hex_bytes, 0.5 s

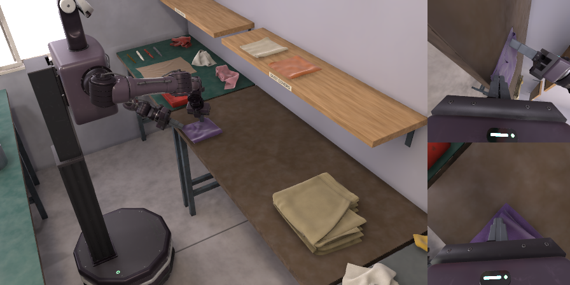R -140 1157 1773, 8 93 36, 97 0 -22, 0. L -247 1159 1721, 88 40 -24, 39 -91 -10, 1. Base. Camera 1176, -4 59 80, 100 7 0

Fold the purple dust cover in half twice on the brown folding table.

838835821800800800FF8800800800800800800FFF800800800
